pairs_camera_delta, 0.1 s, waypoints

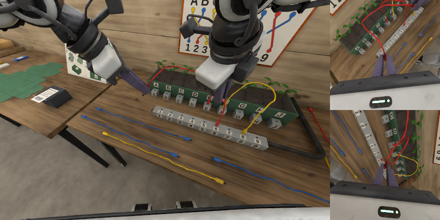R 169 -42 337, 33 38 87, 72 -70 3, 11. L -69 -72 366, 43 33 84, 46 71 -52, 11. Base. Camera 463, 0 -67 -74

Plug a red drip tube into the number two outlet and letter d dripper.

R: position x=-26 y=-31 z=-6 rotation rx=+5.5 ry=+1.8 rz=+6.5 grip=-11 | L: position x=+14 y=-18 z=-7 rotation rx=+3.0 ry=+3.8 rz=-4.8 grip=-11 | base forward=+0 left=+0 turn_left=+0.0
